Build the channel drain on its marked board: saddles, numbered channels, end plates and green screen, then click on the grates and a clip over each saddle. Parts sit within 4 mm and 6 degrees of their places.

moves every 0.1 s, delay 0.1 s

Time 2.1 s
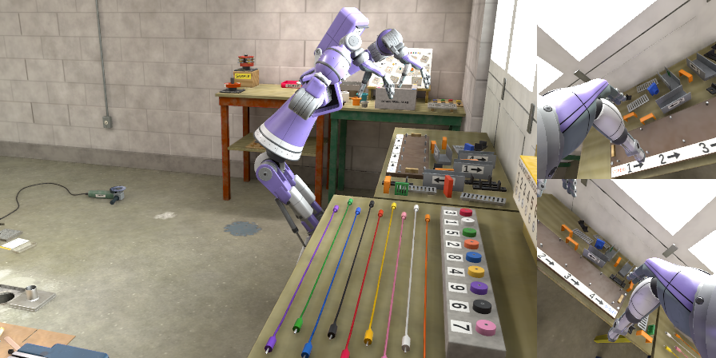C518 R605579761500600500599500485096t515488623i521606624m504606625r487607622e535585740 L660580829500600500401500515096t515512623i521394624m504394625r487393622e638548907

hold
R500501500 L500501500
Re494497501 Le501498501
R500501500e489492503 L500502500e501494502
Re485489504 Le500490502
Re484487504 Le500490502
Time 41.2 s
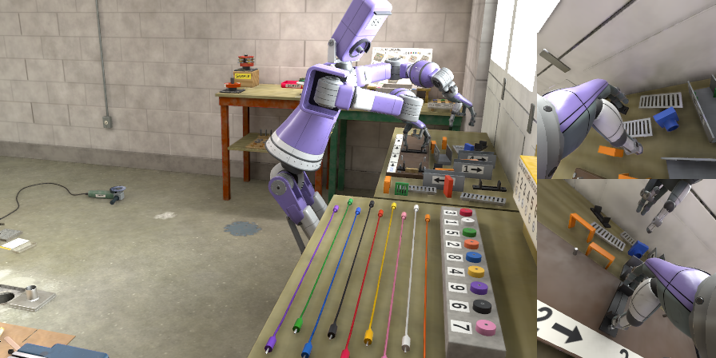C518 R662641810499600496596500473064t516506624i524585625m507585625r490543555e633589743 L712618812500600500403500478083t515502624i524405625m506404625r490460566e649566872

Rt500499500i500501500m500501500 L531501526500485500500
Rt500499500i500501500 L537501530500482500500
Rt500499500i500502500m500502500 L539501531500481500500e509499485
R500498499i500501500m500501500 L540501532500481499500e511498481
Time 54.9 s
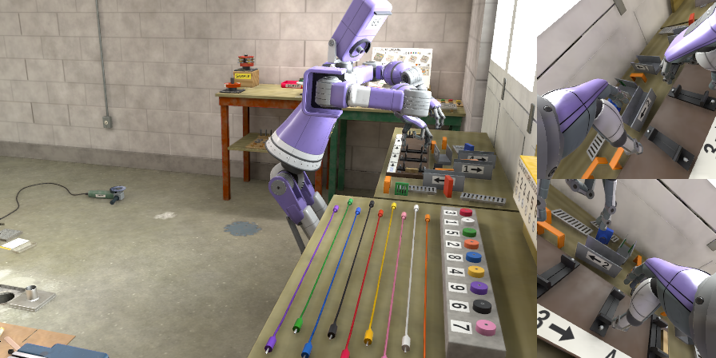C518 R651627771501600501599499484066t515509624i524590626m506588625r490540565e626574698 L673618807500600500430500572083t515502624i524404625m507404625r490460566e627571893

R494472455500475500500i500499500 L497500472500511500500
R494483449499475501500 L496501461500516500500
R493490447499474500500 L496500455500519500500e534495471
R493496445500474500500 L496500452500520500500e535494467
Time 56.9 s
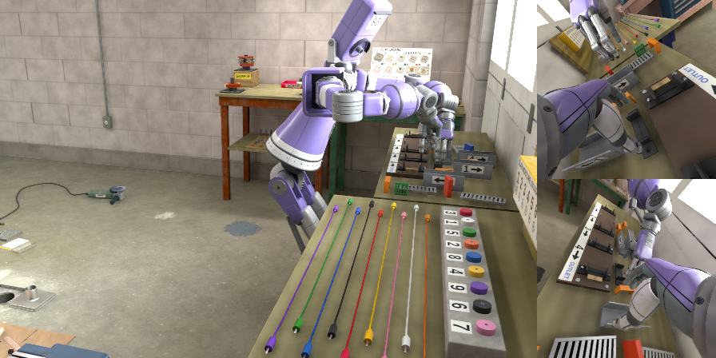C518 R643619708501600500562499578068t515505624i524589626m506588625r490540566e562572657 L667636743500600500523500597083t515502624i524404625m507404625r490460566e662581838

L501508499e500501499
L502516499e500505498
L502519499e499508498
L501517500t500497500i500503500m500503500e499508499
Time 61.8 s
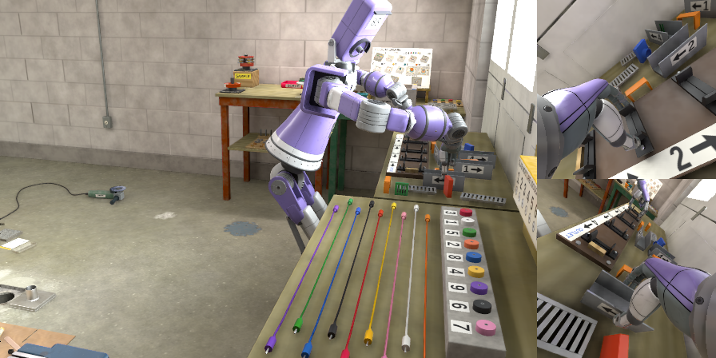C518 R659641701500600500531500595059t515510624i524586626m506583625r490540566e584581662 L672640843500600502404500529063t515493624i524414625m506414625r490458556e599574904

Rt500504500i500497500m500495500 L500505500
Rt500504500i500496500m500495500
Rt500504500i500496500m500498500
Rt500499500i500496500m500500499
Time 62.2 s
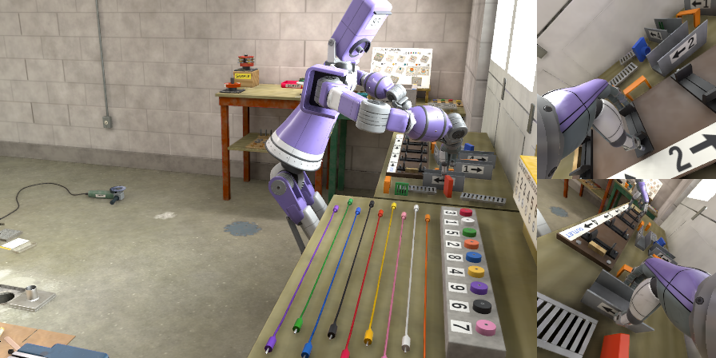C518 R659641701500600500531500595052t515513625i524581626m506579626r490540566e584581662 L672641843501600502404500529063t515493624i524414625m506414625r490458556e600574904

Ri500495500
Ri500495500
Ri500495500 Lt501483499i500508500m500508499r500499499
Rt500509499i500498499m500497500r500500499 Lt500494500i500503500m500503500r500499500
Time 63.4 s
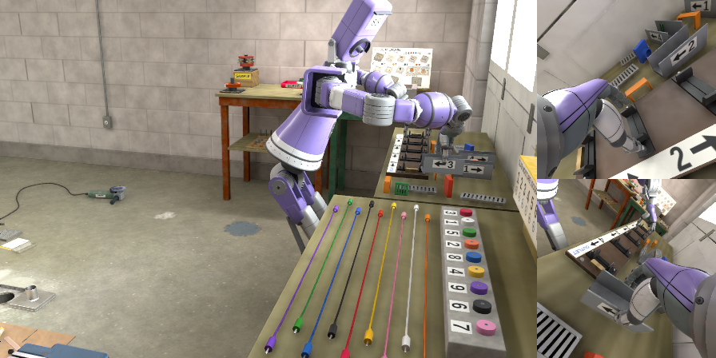C518 R658625713501600500505500600048t515514624i524577625m506577625r490540560e591575665 L673635843501600502404500529079t515501624i524407625m506407625r490459561e599574904

R498491557500472500500e540498523 L510455486t500498500i500503500m500502500
R498497557500472500500e540500527 L519461475499500500500t500499500i500501500m500501500
R498500559500472500500r500501498e542501532 L527471465t499500500m500501500
R499500557500473500500e540501536 L531486459499500501500t500498500i500501500
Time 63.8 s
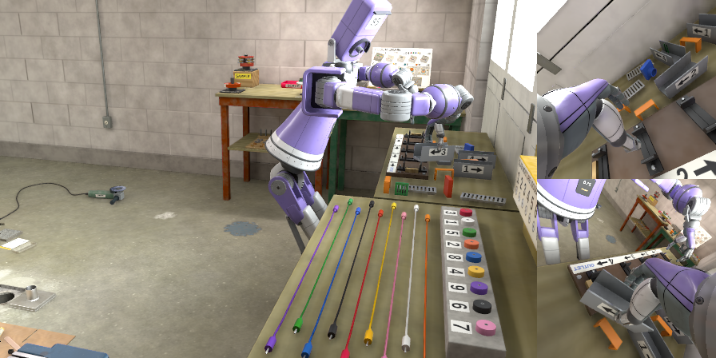C518 R657623737501600500465501594048t515514624i524577625m506577625r490542557e608575676 L680620833501600501404500529070t515496624i524411625m506410625r490460566e611573901

R498501557500473501500e540501542 L531495458
R499499558501473500500e539500548 L527499462
R498501559501473500500e536501552 L521501471
R498500558500473500500e532501556 L512500484
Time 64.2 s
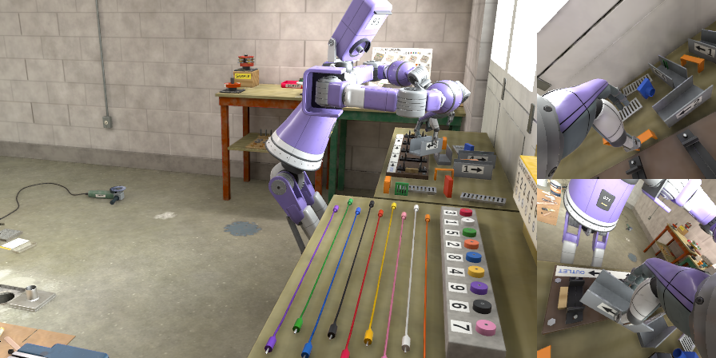C518 R657623761500600501431500573048t515514624i524577625m506577625r490542556e624575695 L691618818499600501404499529068t515495624i524412625m506412625r490460566e630571891

R497500559500473500500e529500563 L504500494499500499500
R498500557500474499500e524499566 L500500500
R498501552500475499500e516499564
R498506541500480500500e510502555
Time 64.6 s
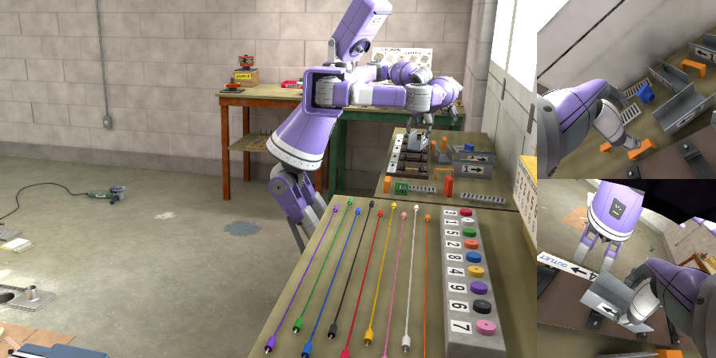C518 R656623784500600500409500541048t515514624i524577625m506577625r490542556e634575722 L692618817500600500404500529068t515495624i524412625m506412625r490460566e632571890

R499509529500486500500
R499508515500492499500
R500503505
hold
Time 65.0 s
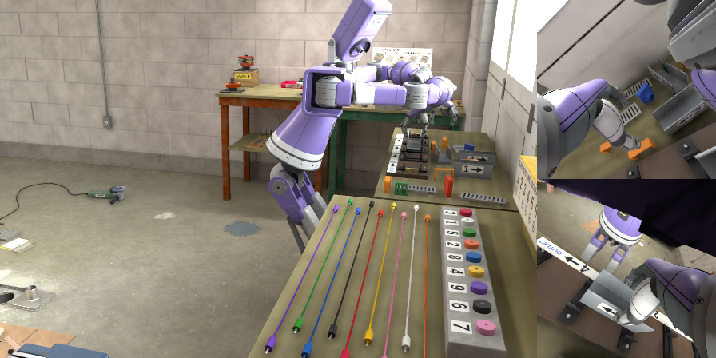C518 R655626792500600500404500528048t515514624i524577625m506577625r490542556e635576733 L692618817500600500404500529068t515495624i524412625m506412625r490460566e631571890

hold
R501500498502500499500
R502501497504501498500
R501504497
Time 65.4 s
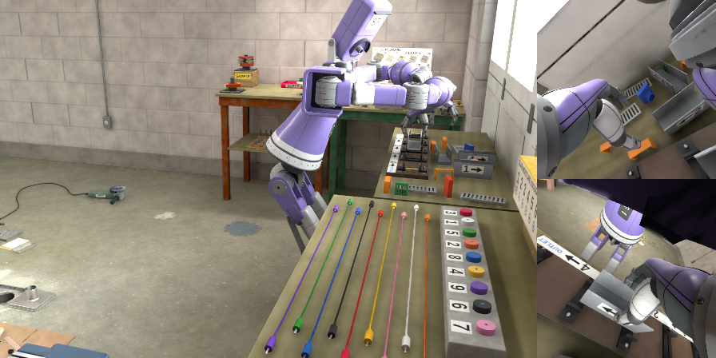C518 R656626792502600503404501529048t515514624i524577625m506577625r490542556e635576731 L692618817500600500404500529068t515495624i524412625m506412625r490460566e631571890

R500507499
R500510500499500501500
R500512501498500501500
R500512501497500501500
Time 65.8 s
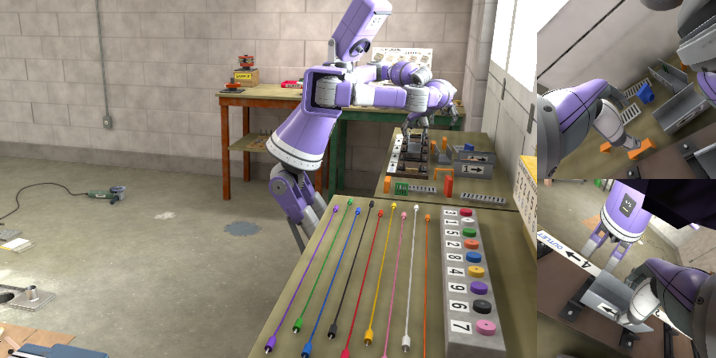C518 R656630792501600502404501529048t515514624i524577625m506577625r490542556e635579731 L692618817500600500404500529068t515495624i524412625m506412625r490460566e631571890

R501511500497500500500
R500509500
R500507501
R501504502
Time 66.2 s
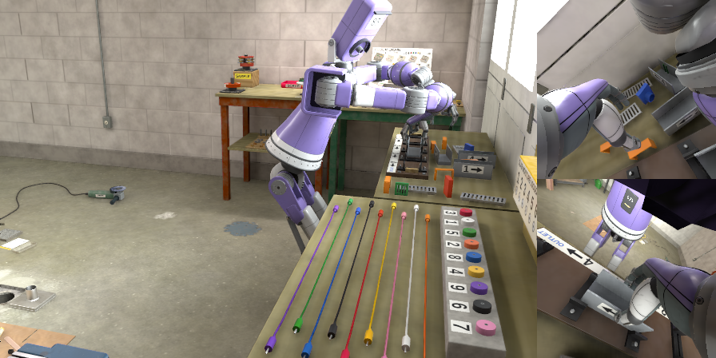C518 R656634792501600500404501529048t515514624i524577625m506577625r490542556e635581733 L692618816500600500404500529068t515495624i524412625m506412625r490460566e631571890

R501502502
R500501501502500500500
R499502499503500499500
R500502498503500499500 L500500500
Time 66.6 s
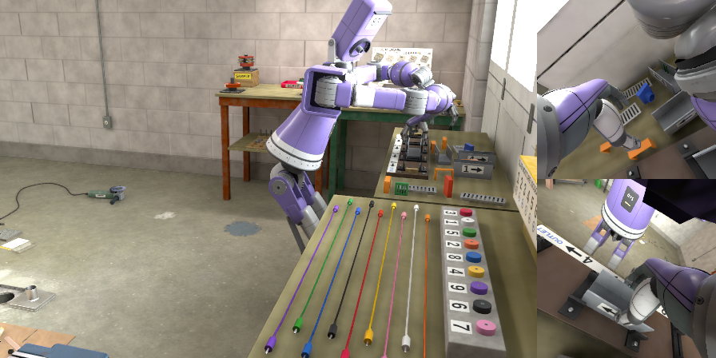C518 R656635792502600502404501529048t515514624i524577625m506577625r490542556e635581732 L692618816500600500404500529068t515495624i524412625m506412625r490460566e631571890

R500502498
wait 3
Rt501517498i499492499m501493498r500501500
R500500499t500506500i500497500m500497500
Rt500499500i500501500m500501500r500499500
R500500500t500499500r500499500
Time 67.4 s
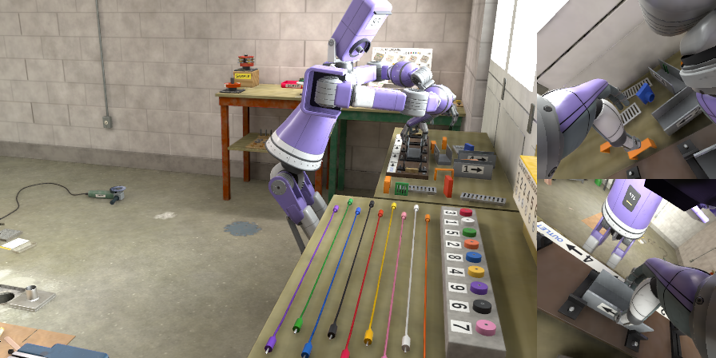C518 R656635792502600503404501529050t515513625i524577625m506577625r490543556e635582731 L692618817500600500404500529068t515495624i524412625m506412625r490460566e631571890

R500500500t500499500i500502500m500502500
R500498500i500501500m500501500
R500488498500501500500t500497500i500504500m500504500e501490496
R499476495500504500500t500493500i500509500m500509500r500499504e501484489
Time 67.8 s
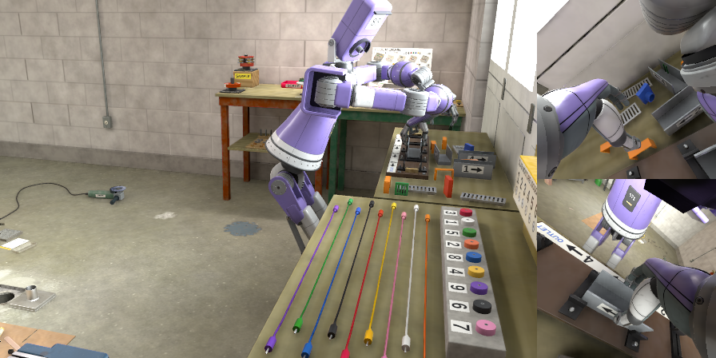C518 R656633791502600503405501530054t515511625i524580625m506580625r490542556e635580730 L692618817500600500404500529068t515495624i524412625m506412625r490460566e631571890

R497468484500511500500t500494500r500499505e498483471
R495466473500518500500r500500507e493484454 L500500498500499500500
R493474460500523501500t500499500r500499506e487488442 L501500487499494500500
R492483452500524501500e480493437 L502500475499487501500
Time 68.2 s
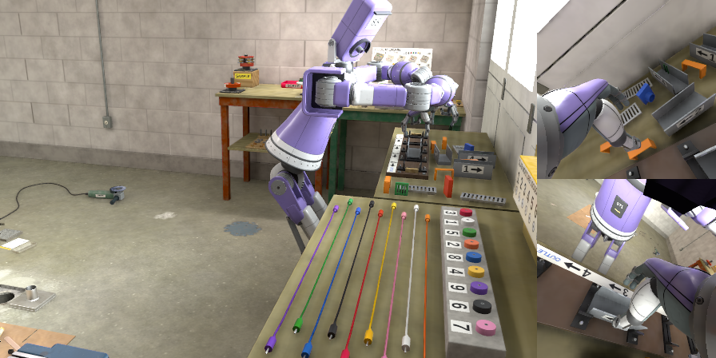C518 R654621781503600502414502551068t515505625i524588625m506588625r490541563e632574713 L692618815500600499403500526068t515495624i524412625m506412625r490460566e633571889

R492492447500524501500r500499503e473497435 L503500462498481501500
R492497447500524501500t500501500e469499440 L503500454497476500500
R491500447500525502500e464501444 L503501449496474499500e544495445
R491499448500524501500e460500449 L504499448496473499500
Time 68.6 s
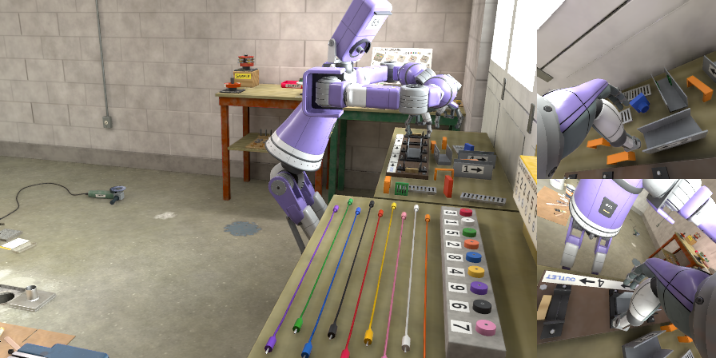C518 R651618759503600501437501577068t515505625i524588625m506588625r490540566e620573688 L693619797500600495400500495068t515495624i524412625m506412625r490460566e649570872

R491500447500524501500e456500453 L504499447497473499500
R491501446500524501500e454500458 L503501447497472499500
R491501447500523501500e453500464 L502501447496473499500
R491500448500523501500e452500469 L502501447496473498500e514498428
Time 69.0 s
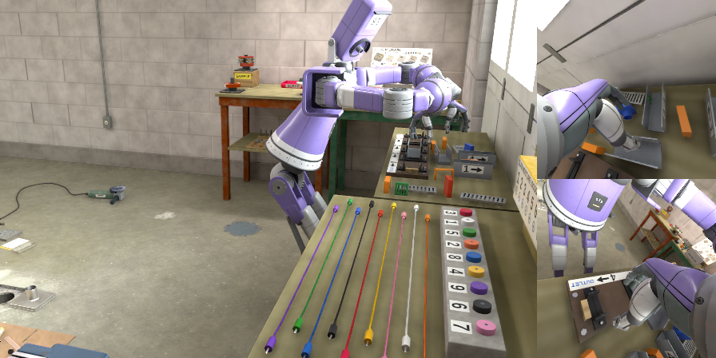C518 R647618737502600500467500594068t515505625i524588625m506588625r490540566e601573670 L695619775504600491410500457068t515495624i524412625m506412625r490460566e661569844

R491500448500524501500e451499473 L503500446497473497500e506489425
R491501448500524501500 L503500447498473497500e499493424
R492500449500523501500 L503501448497473497500e492501426
R492500450500523501500 L502508448497473497500e484510425
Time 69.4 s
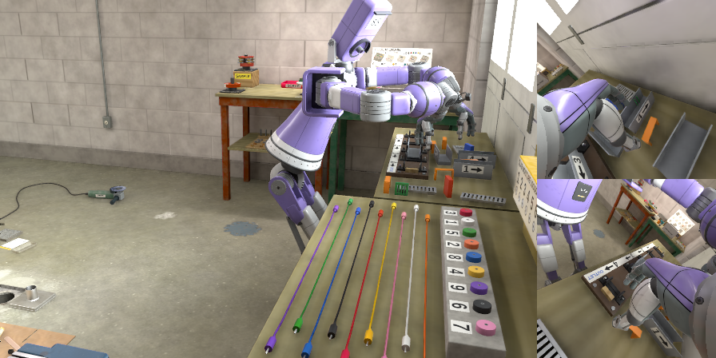C518 R643619715501600500501500600068t515505625i524588625m506588625r490540566e580573660 L696619753511599490434500425068t515495624i524412625m506412625r490460566e662567812

R494499459500519501500 L502516454498474496500
R495500468500514501500 L502525462498476496500
R497501481499508500500 L501531475499482497500
R499500493499503500500 L501529487499489498500
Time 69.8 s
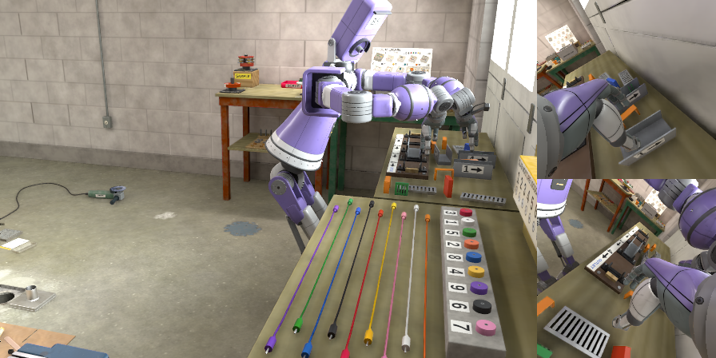C518 R641619701500600500523500597068t515505625i524588625m506588625r490540566e568573658 L697628737518598493463500407068t515495624i524412625m506412625r490460566e651575785

L501519496
R501499502500500500500
L501501500
hold
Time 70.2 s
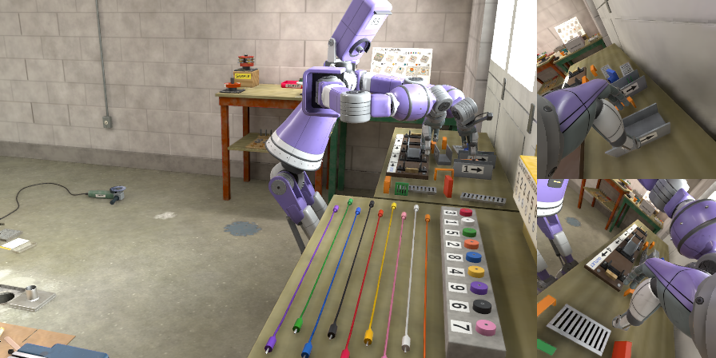C518 R641618701500600500523500597068t515505625i524588625m506588625r490540566e568573657 L697633736519598493466500406068t515495624i524412625m506412625r490460566e649578782

L500501500
L500507500
L500515500
L500519500
L500517500t500498500i500503500m500502500
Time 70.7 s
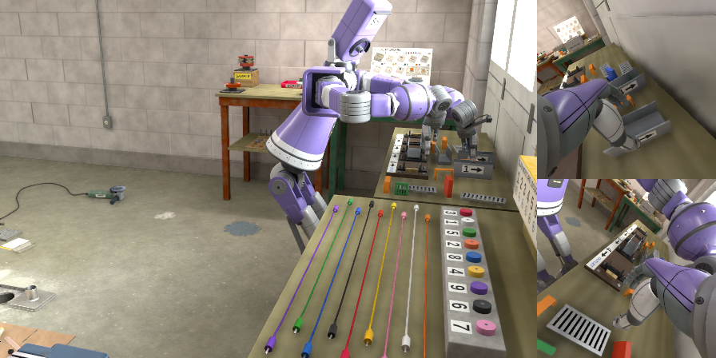C518 R641618701500600500523500597068t515505625i524588625m506588625r490540566e568573657 L697637736519598493466500406068t515495624i524412625m506412625r490460566e648581782

L500512500t500496500i500506500m500505500
L500508500t500496500m500505500
Lt500496500i500506500m500505500
Lt500496500i500505500m500505500
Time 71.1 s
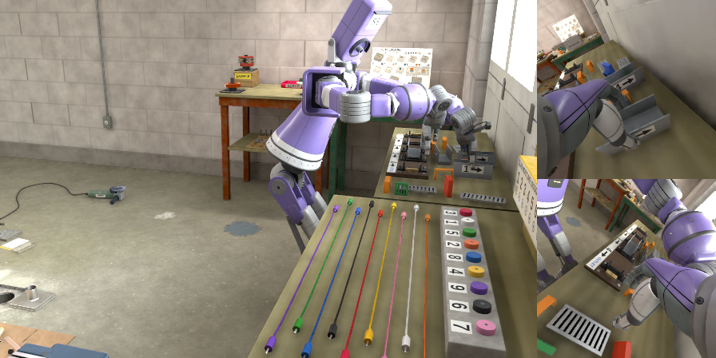C518 R641618701500600500523500597068t515505625i524588625m506588625r490540566e568573657 L697641736519598493466500406059t515491624i524417625m506416625r490460566e647583781

Lt500496500i500505500m500505500
Lt500496500i500505500m500505500
Lt500496500i500501500m500505500
L500499500t500501500i500499500m500505500
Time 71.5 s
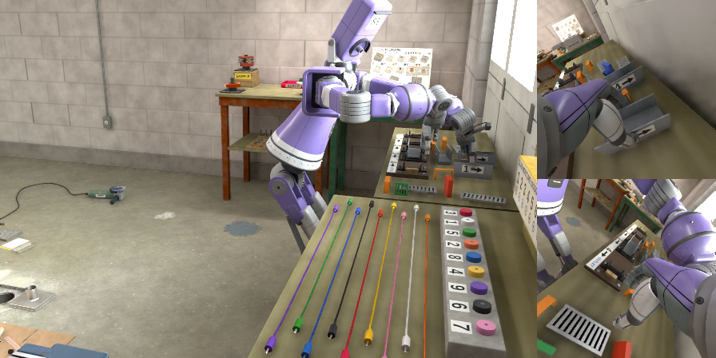C518 R641618701500600500523500597068t515505625i524588625m506588625r490540566e568573657 L697641736519598493466500406051t515488625i524422625m506422625r490460566e648583781

L500493500t500494500i500503500m500502499
L500484501t501486498i499507499m500505498r500500497
L500473505500503500500t501477496i499511498m500508497e512481514
R501500501 L499465512500507500500t501479497m500509498
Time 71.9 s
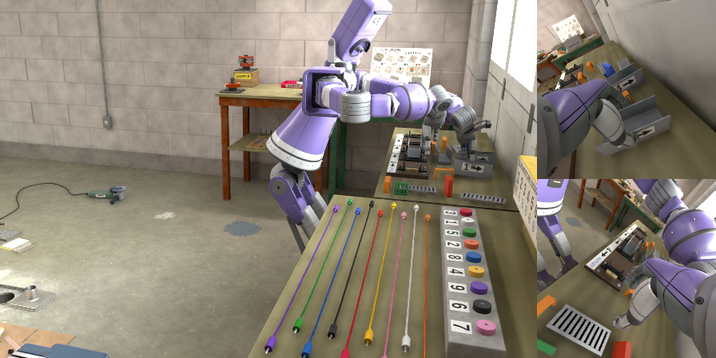C518 R641618701500600500523500597068t515505625i524588625m506588625r490540566e568573657 L697637736519598493466500406049t515487624i524423625m506423625r490460564e650579784

R507500508 L497468525500511500500t501479497i499511499m500511498r500500497
R516500515500500499500 L495473537500515500500e527478558
R526500524499500498500 L494481548500517500500r500500497e524474568
R534500532499500497500 L493489554500519501500e517476572
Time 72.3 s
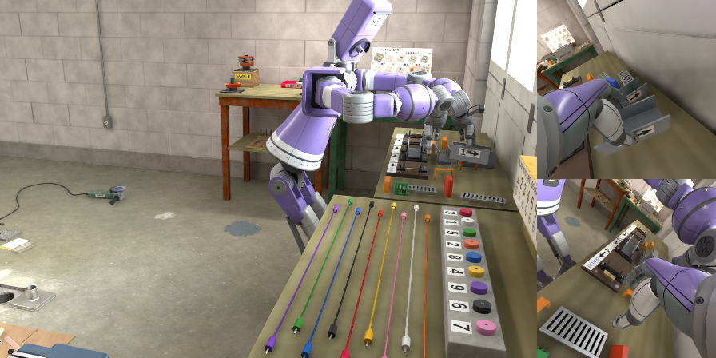C518 R645618705501600500523500597068t515505625i524588625m506588625r490540566e575573659 L696624747519598489450500414048t515487624i524423626m506423625r490460561e660569806

R539500537499500497500 L492497558501519501500i499511498r500499497e511487576
R541499539499500496500e544497517 L491499559500519501500e503491576
R540501539499500496500e544498520 L491501559500519501500e495495576
R541498539499500496500e542497523 L491499558500520501500r500499498e486495576
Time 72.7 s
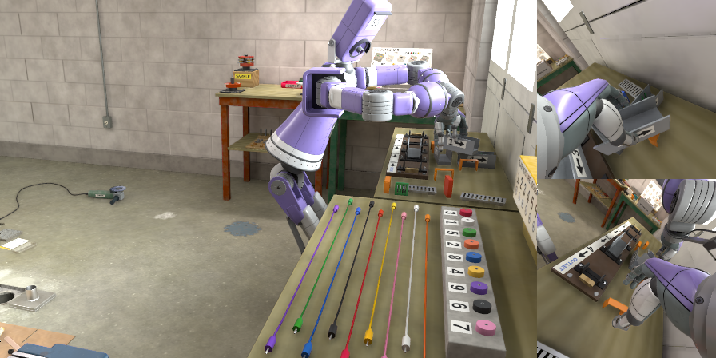C518 R662618721505600498523500597068t515505625i524588625m506588625r490540566e593572666 L692623771515598485428500430048t515487624i524424625m506423626r490459558e662564838

R541501540500500497500e543499527 L491501559501520501500e478499577
R541500539500500496500e540498530 L491500558501519501500e471505577
R541500539499500496500 L491500558500519501500t502478496r500499499
R541499539499500496500 L491500557500519500500
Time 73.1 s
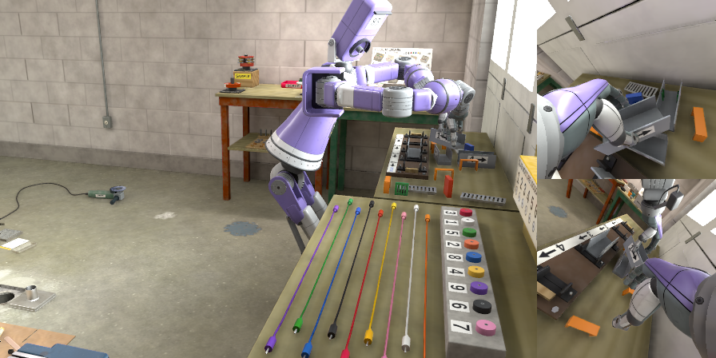C518 R679618737509600498523500597068t515505625i524588625m506588625r490540566e611571678 L688623794510598482411500453048t515487624i524424625m506423626r490458556e650566870

R542500540499500496500 L492500559500520500500
R542500539499500496500e532499543 L492500559500520500500
R540501538499500496500e529499546 L492499558500519500500
R540503537499500496500e527502551 L491499557500519500500
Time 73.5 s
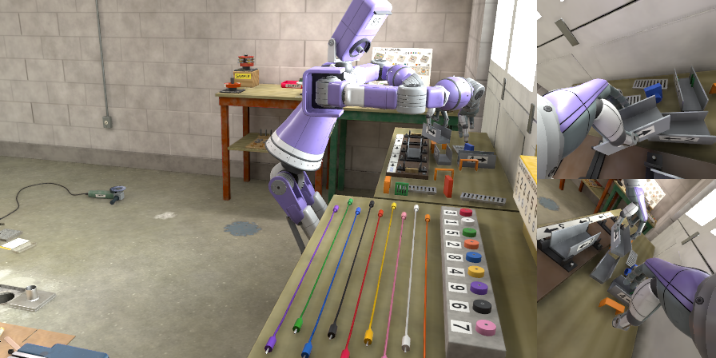C518 R697618754514599496523500597068t515505625i524588625m506588625r490540566e625572697 L685623818504598479402500481048t515487624i524424625m506423626r490457555e623572895

R539511536500500496500e523508554 L492500558500519500500
R536522533500500496500 L492501559500519500500
R526529524499500496500 L492500557501519500500e448513510
R515533513 L492499555501519500500e459511506
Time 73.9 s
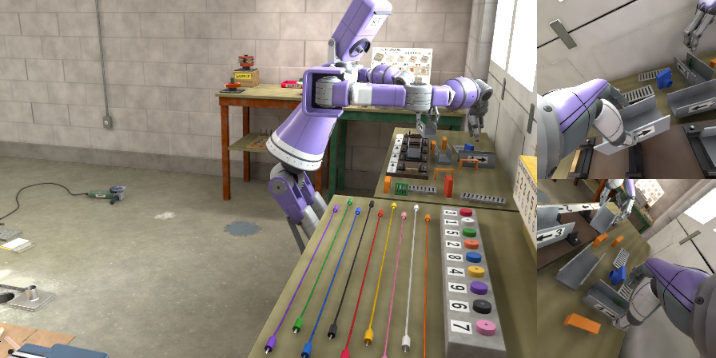C518 R712624768518598496522500597068t515505625i524588625m506588625r490540566e634576719 L681623843498598479400500508048t515487624i524424625m506423626r490457555e597577904

R507525504 L493503545500516500500e471507503
R503511500 L496509532500512500500e484504501
R501502499 L497510518501507500500
L499505508501503500500
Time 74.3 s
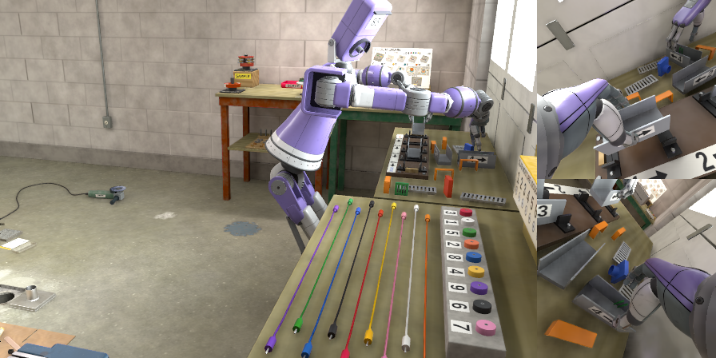C518 R715632770520598495522500597068t515505625i524588625m506588625r490540566e634580723 L678625860494598480404500528048t515487624i524424625m506423626r490457555e589580905

hold
hold
R500502499 L500501499
R500509500 L499504500497500500500
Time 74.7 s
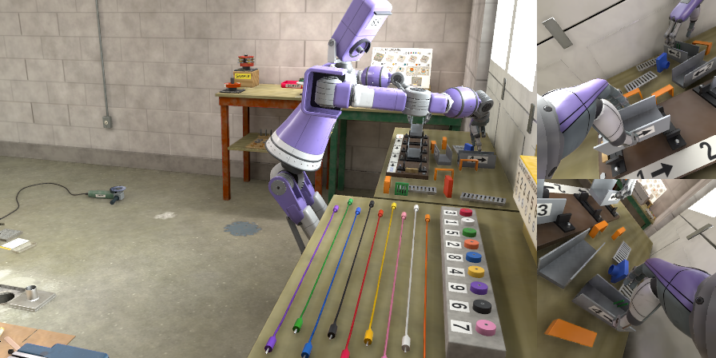C518 R715633770520598495522500597068t515505625i524588625m506588625r490540566e634580723 L678626861494598480404500529048t515487624i524424625m506423626r490457555e589579905

R500516500 L499508501495500500500
R500519500 L499511502
R500516500t500502500i500497500m500497500 L500512501501499499500
R500512500t500504500i500495500m500495500 L500512499503500499500
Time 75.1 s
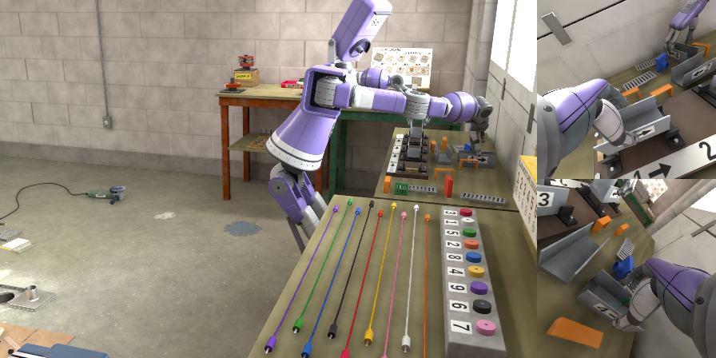C518 R715639770520598495523500597067t515506625i524587625m506588625r490540566e634584724 L678630861495597477404501528048t515487624i524424625m506423626r490457555e588580905

R500507500i500495500 L500511499503500499500
R500503500t500504500i500495500m500495500 L500509500
Rt500504500i500495500m500495500 L500507500
Rt500504500i500495500m500495500 L499504498
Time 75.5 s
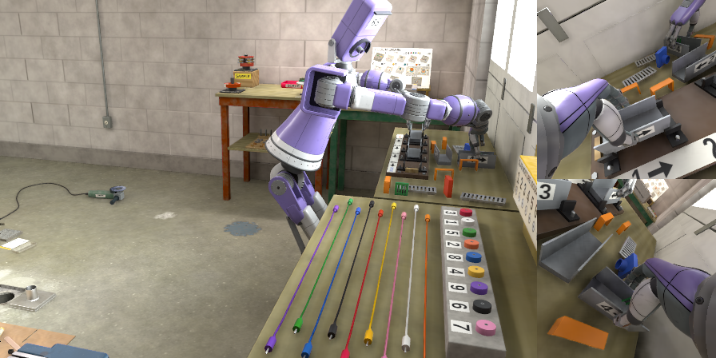C518 R715641770520598495522500597056t515510625i524581625m506581625r490540566e634585725 L678634861495598479404501529048t515487624i524424625m506423626r490457555e588579905

Rt500504500i500495500m500495500
Rt500504500i500495500m500495500 L500501499498500501500
Rt500501500i500499500m501500500 L501502501497500501500
Rt501509499i499497499m500498499r500500499 L501502502497500501500t503479497
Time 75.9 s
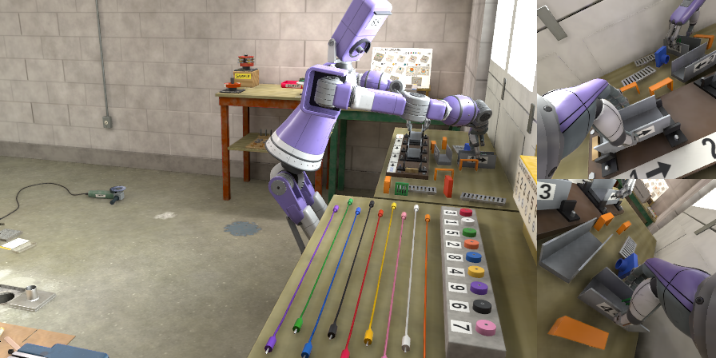C518 R715641770520598495522500597051t515511625i524577625m506577625r490540566e634585725 L678635860495597477404501528048t515487624i524424625m506423626r490457555e588579905

Rt501517498i499494499m500494498r500500497 L500502501
Rt501521497i499491499m499491498
Rt501519497i499490499r500500497
Rt501520497i499488499m500489498r500500497
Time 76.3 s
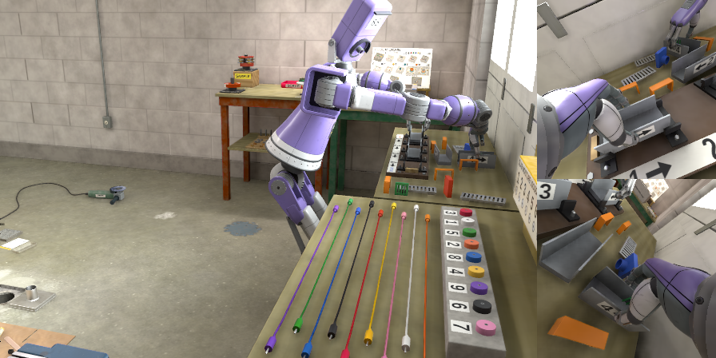C518 R715641770520598495522500597049t515514624i524578625m506578625r490540563e634585725 L678635861494597476404501528048t515487624i524424625m506424626r490457555e589579905

L500501500
R500498500r500500497 Lt502484498i499508499m499508498
R500492500t501521496r500501497 L500500500t500494500i500503500m500503500
R500484500 L500499500t500501500i500499500m500499500
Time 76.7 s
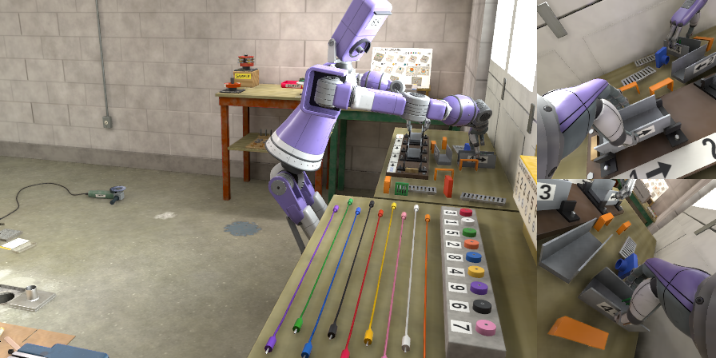C518 R715640770520598495523500597048t515514624i524577626m507577625r490540559e634584725 L678635861494597476404501528049t515487624i524423626m506423626r490457555e589579905

R497476500500503500500i499489498r500501497 Lt500501500i500499500m500499500
R494468499500508500500e497477474 Lt500501500i500498500m500498500
R487461497500517500500 Lt500502500i500498500m500498500
R479459496500525500500r500501499 L499497500t500503500i500497500m500497500
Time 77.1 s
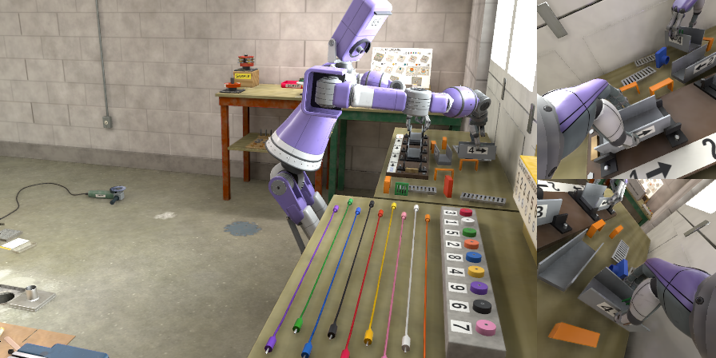C518 R712627770520598492535500594048t514514624i524577626m507577625r490541557e633575714 L678635861494597476404501528053t515490625i524421626m506421626r490457555e589579905

R470464496500528500500 L499487499500501500500t500507500i500491500m500491500r500502504
R462469495500529501500 L500476497500504500500t500505500r500501505
R455478494501530502500e480448478 L502472492501514500500t500503500r500501505e511502499
R453485493501530501500e480455485 L503476487502524499500r500501506
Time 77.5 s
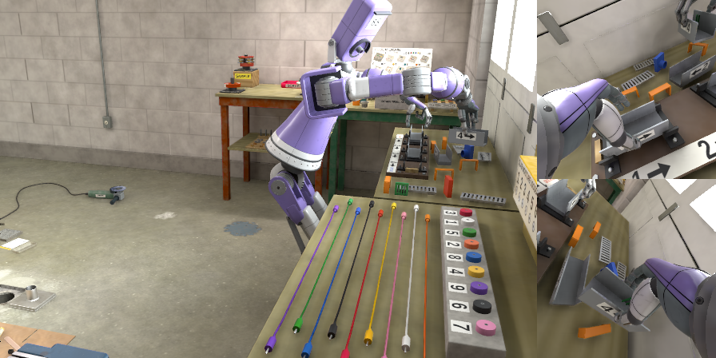C518 R697614767515598485569501572048t514514624i524577626m507577625r490542556e625554701 L678627859492597477407501537067t515495625i524413626m506413626r490459560e590579905

R452492493501530501500e483466490 L504482481502530499500r500501505
R451496493501530502500e487475495 L504487476502531499500t500499500r500501504
R450498493500531502500e490478500 L504491472502532499500
R451501492500530502500e493482504 L504496472502531498500
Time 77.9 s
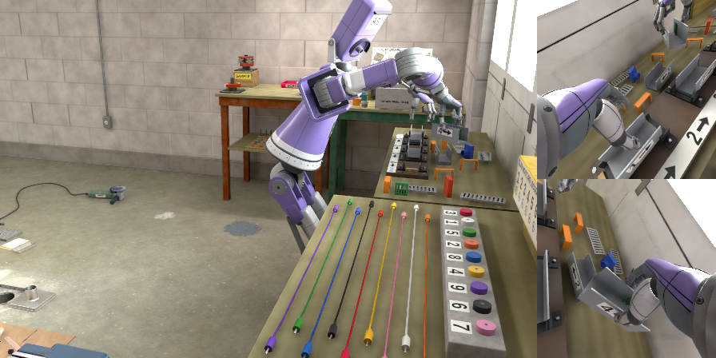C518 R677612763507598481593500537048t514514624i524577626m507577625r490542556e619542698 L679621850485598485432501573067t515495625i524412626m506412626r490460565e603577903

R451501492500530501500 L504498472501531498500
R450500492500530501500t503521496r500501500 L504498471501531498500
R452503492500530502500 L503500471501531498500
R457507492500528502500e503490516 L503501472501531497500
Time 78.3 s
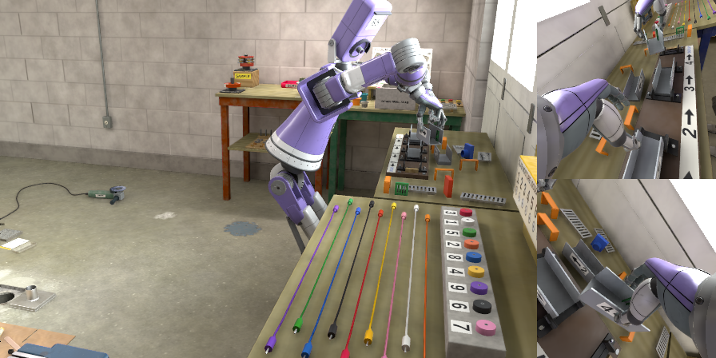C518 R657612759499598480600500496048t515513624i524577626m507577625r490543556e617537701 L680620839483598494469501595067t515495625i524412626m506412626r490460565e618572898

R467514495499522502500 L503500472501532497500
R480518497499515502500 L503500472500531497500
R490514499500508502500 L503500471500531498500
R497505500500503501500 L503500472500530498500
